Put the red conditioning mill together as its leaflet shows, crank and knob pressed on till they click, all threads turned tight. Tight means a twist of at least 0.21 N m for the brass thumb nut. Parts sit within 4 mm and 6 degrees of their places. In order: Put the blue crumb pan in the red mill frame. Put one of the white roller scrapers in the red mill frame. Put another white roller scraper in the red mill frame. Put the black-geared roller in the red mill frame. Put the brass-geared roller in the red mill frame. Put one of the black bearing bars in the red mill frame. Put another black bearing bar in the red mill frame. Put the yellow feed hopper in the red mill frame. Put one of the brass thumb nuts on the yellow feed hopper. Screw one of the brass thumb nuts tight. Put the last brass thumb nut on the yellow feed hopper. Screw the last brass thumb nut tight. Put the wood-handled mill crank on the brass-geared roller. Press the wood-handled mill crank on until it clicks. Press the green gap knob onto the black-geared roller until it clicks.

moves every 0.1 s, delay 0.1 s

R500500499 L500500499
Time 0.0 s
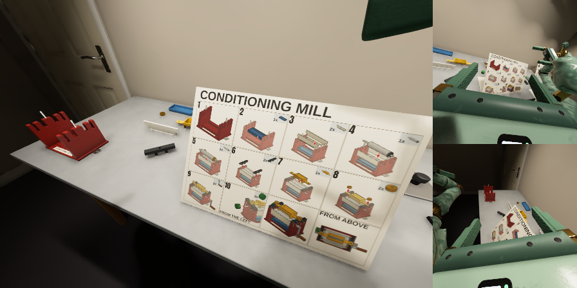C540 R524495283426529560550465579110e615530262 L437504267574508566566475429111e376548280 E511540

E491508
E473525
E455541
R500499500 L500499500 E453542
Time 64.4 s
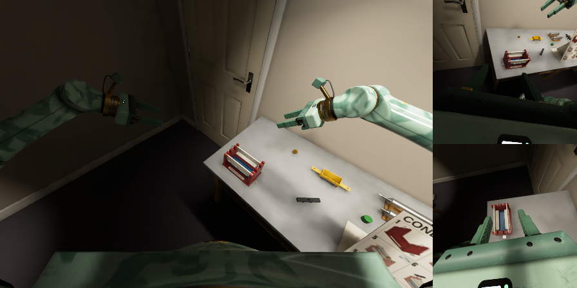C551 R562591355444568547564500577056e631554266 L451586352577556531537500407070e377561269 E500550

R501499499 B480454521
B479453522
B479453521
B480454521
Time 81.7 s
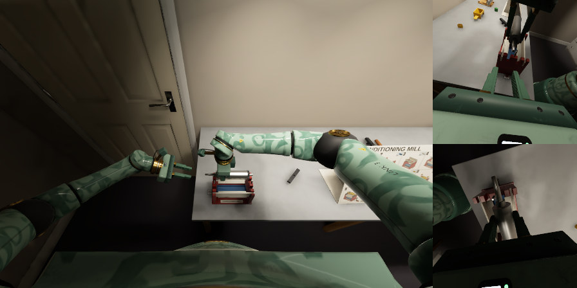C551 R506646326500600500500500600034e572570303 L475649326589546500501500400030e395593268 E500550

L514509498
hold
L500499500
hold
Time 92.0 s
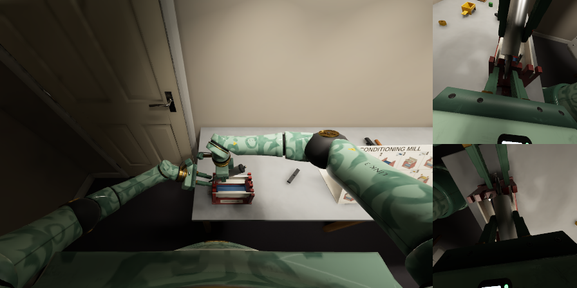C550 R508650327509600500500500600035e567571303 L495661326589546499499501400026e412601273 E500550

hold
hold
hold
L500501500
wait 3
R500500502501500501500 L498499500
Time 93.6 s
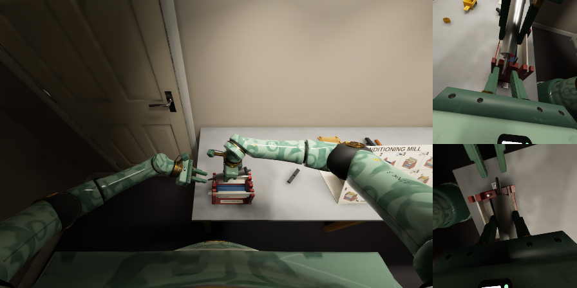C551 R510651327481598501501499600035e583577297 L490652325582558499499500400026e401593275 E500550

R502500500500500514500 L498483500499500509500
R502501499500500513500 L498487500500500507500
R501502498500499513500 L499492499500501504500
R501502498500500514500 L499496499
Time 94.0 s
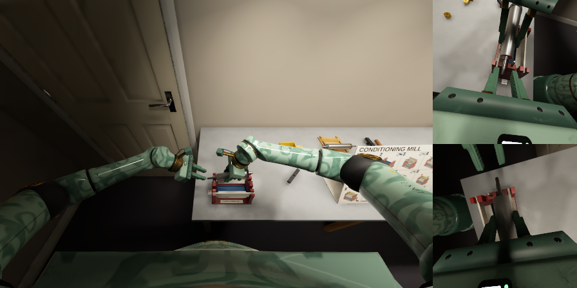C551 R510652327461592501501499600035e591581290 L489646325575566499499500400026e397587278 E500550

R501502499500500514500
R501502500500500512500
R501502500500500511500
R501501500500500508500
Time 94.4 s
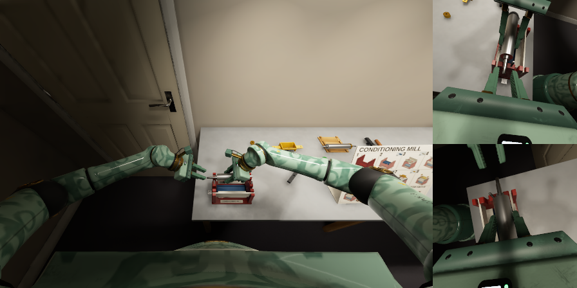C551 R510653327445583501501499600035e595585284 L489646325575566498498500400026e397587278 E500550

R501500499500500505500
hold
hold
hold
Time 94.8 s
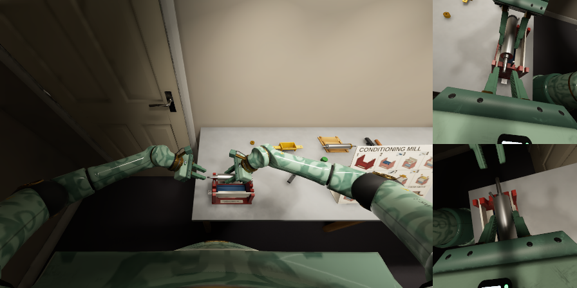C551 R511653327441581501501499600035e596587283 L489646325575566498498500400026e397587278 E500550

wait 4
R500498499 L500499499
R501497498
R501498499
hold
hold
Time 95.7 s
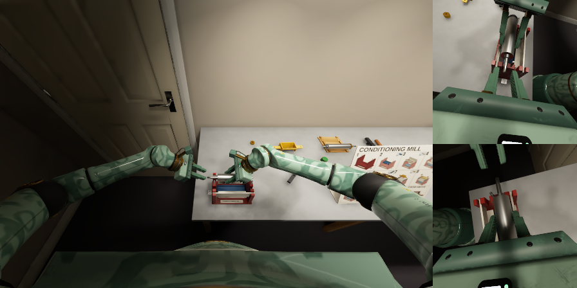C551 R511653327441581501501499600035e597586283 L489646325575566498498500400026e397587278 E500550

R500499499500500501500
hold
R500501499500500503500
R500502500500500505500
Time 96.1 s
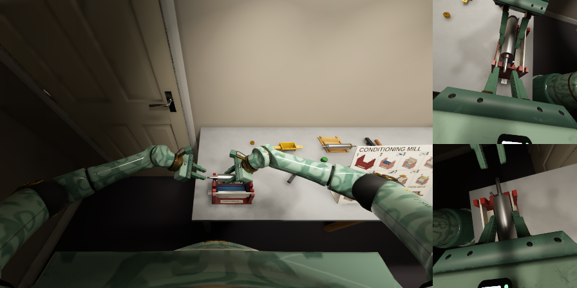C551 R511653327439579501501500600035e597587282 L489646325575566498498500400026e397587278 E500550

R500503499500500506500
R500503499500500505500 L501500499
R500502499500500505500 L503503499
R500501500500500506500 L505507498
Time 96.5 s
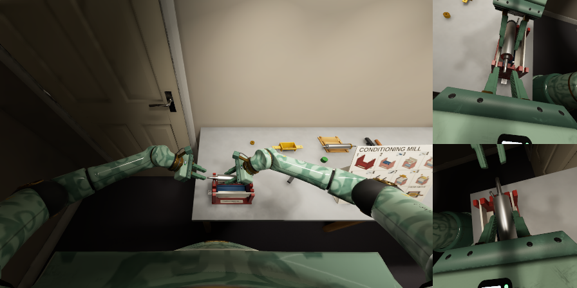C551 R510655327433574501501500600035e597590279 L489647325575566498498500400026e398587278 E500550

R501502500500500506500 L507509498
R501502499500500505500 L509509498
R501501499500500505500 L510508499
R501501499500500504500 L508508500
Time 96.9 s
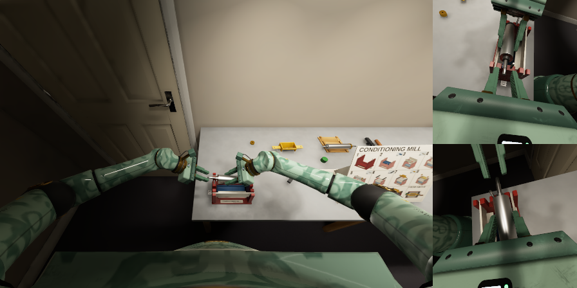C551 R511656327427568501501500600035e597592277 L493650325575566498498499400026e401590279 E500550

R500500500500500503500 L506505500
R500500500500500502500 L504503500
R500499499
hold
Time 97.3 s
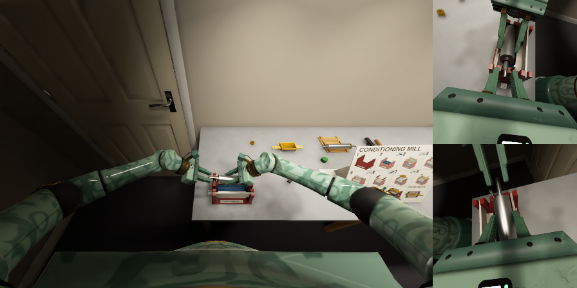C551 R511657327425566500501500600035e596593276 L495652325575566498498500400026e403591279 E500550

L500499499
L500499499500499500475
hold
hold
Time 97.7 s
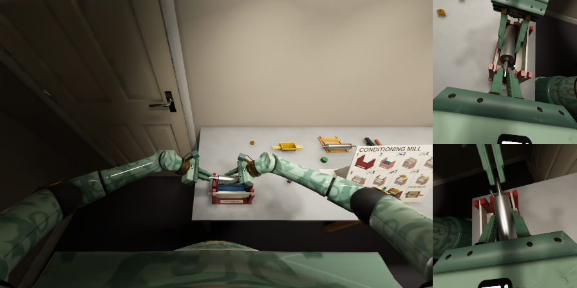C551 R511657327425566500501500600035e596593276 L495652325575566499499499400008e403591279 E500550

hold
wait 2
R500498500500500500510
R500498500500500500508
hold
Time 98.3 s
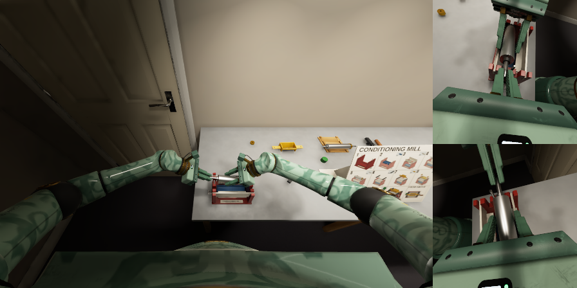C551 R511656327425566501501500600043e596593276 L495652325575566499499499400008e403591279 E500550

hold
R502499499
R504497499
R507493499
R510487500
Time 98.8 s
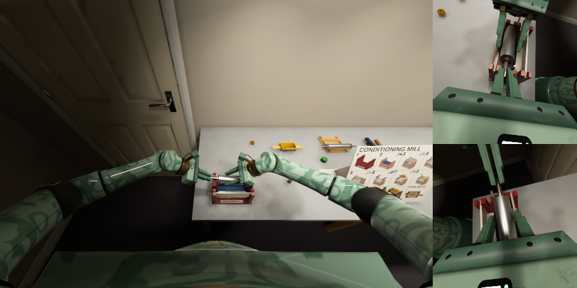C551 R512656327425566500501500600043e598592276 L495652325575566499499499400008e403591279 E500550

R511482500 L500500500
R511479500 L501501500
R509481499 L501503500500500498500
R506486499 L501505500500500497500
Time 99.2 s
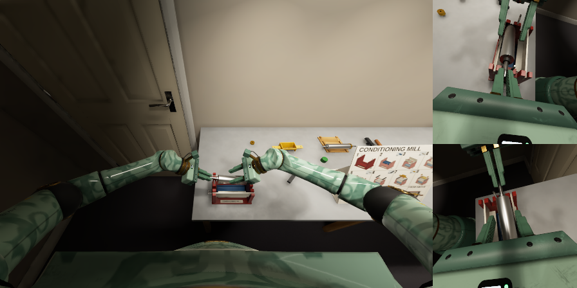C551 R516648327425566501501500600043e604588275 L495653325576565499499499400008e403591279 E500550

R503492499 L501506500500500497500
L501506499500500497500
L501507499500500497500
L501507499500500497500
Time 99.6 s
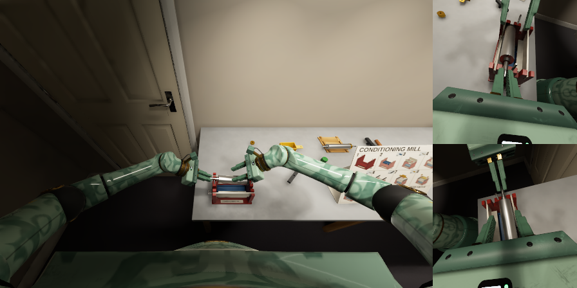C551 R517645327425566501501500600043e605587275 L495655325579561498499499400008e405594277 E500550

L501506499500500497500
L501505499500500498500
L501505499500500498500
hold
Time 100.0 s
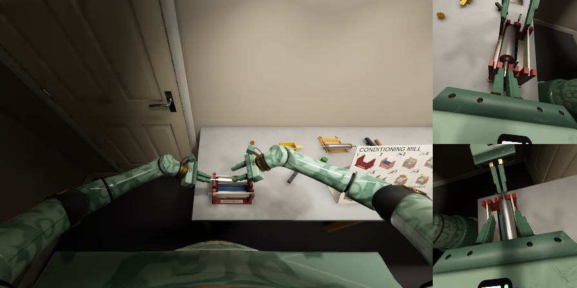C551 R517645327425566500501500600043e605587275 L495657325582557499499499400008e407596275 E500550

hold
L501501499
hold
hold
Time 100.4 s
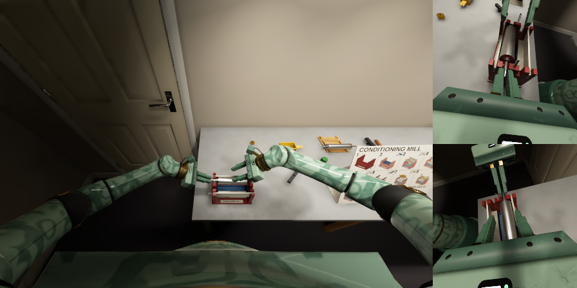C551 R517645327425566500501500600043e605587275 L495658325583556498499499400008e407597275 E500550

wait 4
R501501500
hold
hold
hold
L501501499500500500500
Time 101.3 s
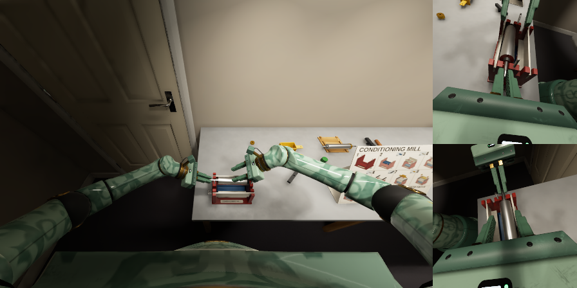C551 R518646327425566500501500600043e605587275 L495658325583556499499499400008e407597275 E500550

L501502499500500499500
L501504499500500498500
L501505499500500497500
L500507499500500497500
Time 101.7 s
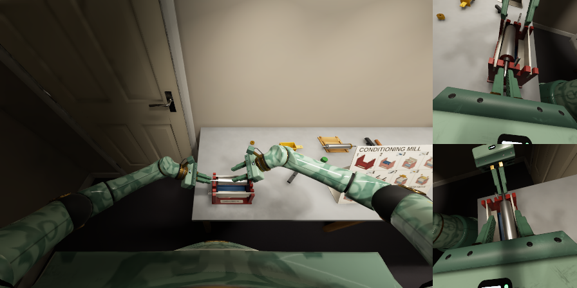C551 R518646327425566500501500600043e605587275 L495660325585553499499499400008e408598274 E500550

L500508499500500496500
L500508499500500497500
L500507499500500497500
L499505499
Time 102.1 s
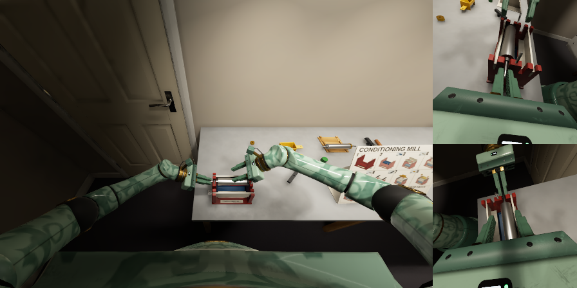C551 R518646327425566500501500600043e605587275 L495663325588547499499500400008e412601273 E500550

L499503499
L499502499500500500500
hold
hold
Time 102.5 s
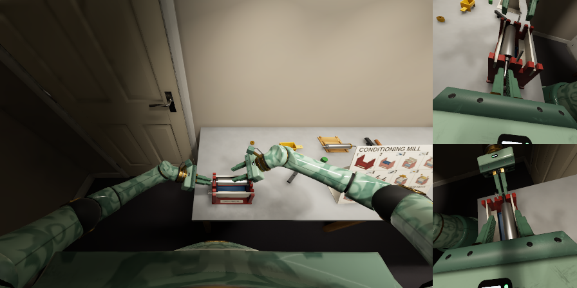C550 R518646327425566500501500600043e605587275 L495663325589546499499500400008e412601273 E500550

hold
hold
L499501499500500501517
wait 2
L500500500
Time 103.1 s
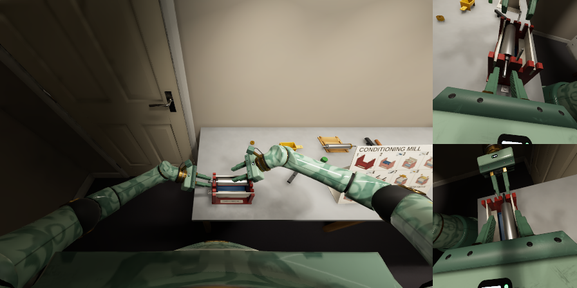C551 R518646327425566500501500600043e605587275 L494664325588547499499500400025e412601272 E500550

R502495502500501500500 L498498500
R506488505501502501500 L495494500
R512475510501504501500 L487487500
R519461515501507502500 L478481500499499500500
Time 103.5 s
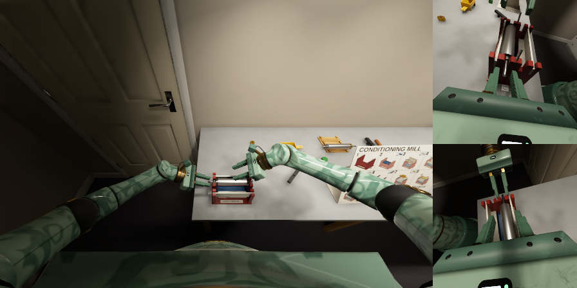C551 R520641329424565503504500600043e608585274 L492661325588547499499500400025e409600272 E500550

R524451520500509503500 L466481501497496503532
R526449521500509503500 L454486501495491508500
R526448521501509503500 L443492501493487513500
R526448521501510503500 L434497500491484517500
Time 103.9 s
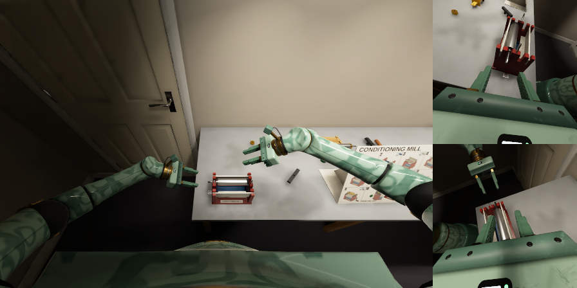C551 R531619337423562514517499599043e617575272 L473656326582557505511493401057e393592268 E500550

R526447521501510504500 L430500500489483518500
R527446521501509504500 L429500500489482519500
R525450521500509503500 L428501500489482519500
R522455519500508503500 L428500500489482519500
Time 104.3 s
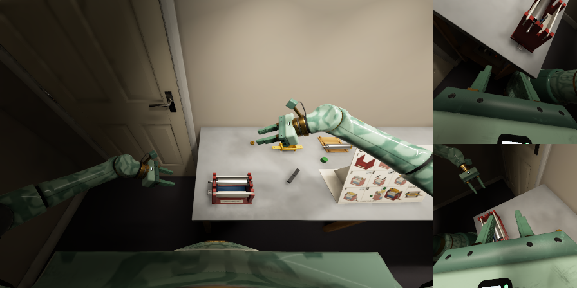C550 R542597346423558525531499595043e623566270 L443656326560579514539486409057e378578263 E500550

R518465514501506502500 L428500499489482519500
R512476509501504502500 L427500499489481520500
R507487505 L427500498488481520500
R503494502500501500500 L426499498488482520500
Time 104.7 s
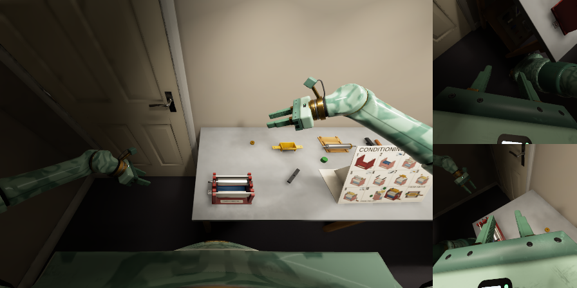C550 R548586351423556531537500593043e624562270 L413656326532594512566487426057e372568260 E500550

R500499501 L429499497489483519500
L434499497490483518500
L447499497491486515500
L465499498494491511500
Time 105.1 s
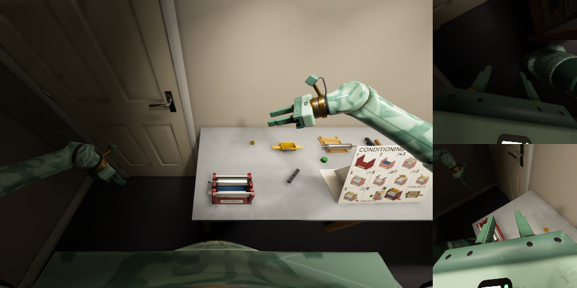C550 R548586351423556531537499593043e625562270 L386656325506600503583497445057e371564261 E500550

L481499499496495506500
hold
L498500500500500501500
hold
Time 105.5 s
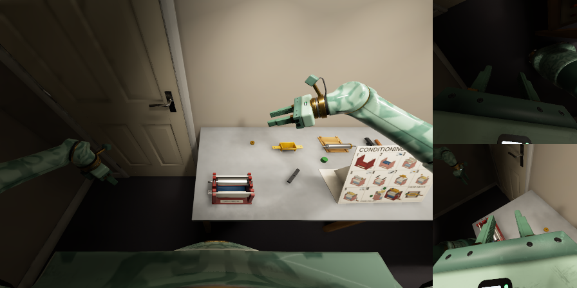C551 R548586351423556531537499593043e624562270 L381656325500600500586500448057e371564262 E500550

hold
B501498498
B503491492
B506481484
